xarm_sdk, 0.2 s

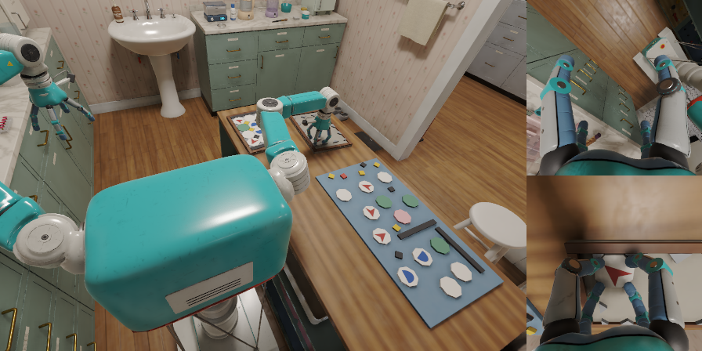R 396 -641 32, 0 0 -100, 65 -76 0, 43, tips 0 -27 123, 29 0 123, 0 30 123, -30 0 123. L 499 282 274, 0 0 -100, 0 -100 0, 126, tips 0 73 123, 73 0 123, 0 -73 123, -73 0 123. Base. Camera -327 10 768, 60 -32 -74, -41 -91 6
right.set_servo_cartesian([395.6, -641.1, 32.4, -179.8, 0.0, 40.3])
right.set_gripper_position(291)
right.move_thumb(0.0, -26.7, 122.6)
right.move_index(29.1, 0.0, 123.1)
right.move_middle(0.0, 29.9, 123.4)
right.move_ring(-30.0, 0.0, 123.2)
left.set_servo_cartesian([498.8, 282.4, 273.5, 180.0, 0.1, 0.0])
left.set_gripper_position(850)
left.move_thumb(0.0, 72.7, 123.1)
left.move_index(72.8, 0.0, 123.1)
left.move_middle(0.0, -72.8, 123.1)
left.move_ring(-72.8, 0.0, 123.1)
base.move(0.0, 0.0, 0.0)

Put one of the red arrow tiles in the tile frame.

right.set_servo_cartesian([395.3, -641.1, 32.1, -179.7, 0.0, 40.3])
right.set_gripper_position(193)
right.move_thumb(0.0, -13.2, 116.6)
right.move_index(6.1, 0.0, 112.6)
right.move_middle(0.0, 6.4, 112.9)
right.move_ring(-6.0, 0.0, 112.7)
left.set_servo_cartesian([498.5, 282.4, 273.6, 180.0, 0.0, 0.0])
base.move(-0.1, 0.0, 0.0)
